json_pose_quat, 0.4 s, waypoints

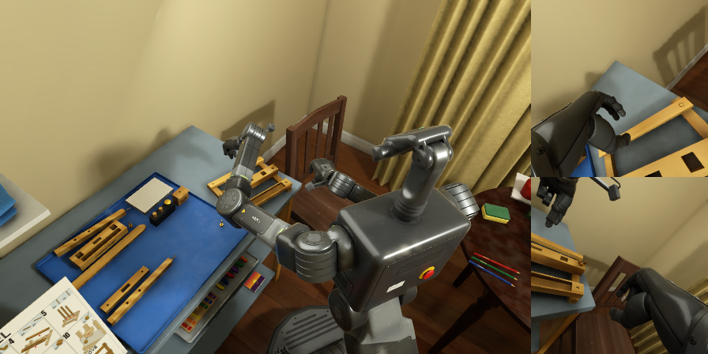R 467 -73 112, 42 -7 -91, 89 -16 42, 13, tips 15 28 124, 15 66 125, 6 44 75, -10 40 66, -21 39 60. L 669 159 103, -2 2 -100, -96 -29 1, 32, tips 15 -23 124, 25 -69 125, 7 -70 125, -10 -42 58, -22 -41 53. Base. Camera -346 583 1137, 61 -34 -72, -42 -91 7
{"right": {"position": [0.467, -0.073, 0.112], "rotation": [0.165, 0.747, 0.628, 0.140], "gripper": 0.013, "thumb": [0.015, 0.028, 0.124], "index": [0.015, 0.066, 0.125], "middle": [0.006, 0.044, 0.075], "ring": [-0.010, 0.040, 0.066], "little": [-0.021, 0.039, 0.060]}, "left": {"position": [0.669, 0.159, 0.103], "rotation": [0.004, -0.803, 0.596, 0.013], "gripper": 0.032, "thumb": [0.015, -0.023, 0.124], "index": [0.025, -0.069, 0.125], "middle": [0.007, -0.070, 0.125], "ring": [-0.010, -0.042, 0.058], "little": [-0.022, -0.041, 0.053]}, "base": [0.000, 0.000, 0.000]}

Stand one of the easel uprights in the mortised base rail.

{"right": {"rotation": [0.166, 0.747, 0.628, 0.140], "thumb": [0.015, 0.027, 0.124], "index": [0.015, 0.067, 0.125], "middle": [0.006, 0.044, 0.074]}, "left": {"position": [0.668, 0.159, 0.135], "rotation": [0.003, -0.803, 0.596, 0.015], "gripper": 0.034, "thumb": [0.015, -0.021, 0.124], "index": [0.024, -0.071, 0.125], "middle": [0.006, -0.071, 0.125], "ring": [-0.010, -0.041, 0.064], "little": [-0.022, -0.039, 0.058]}}
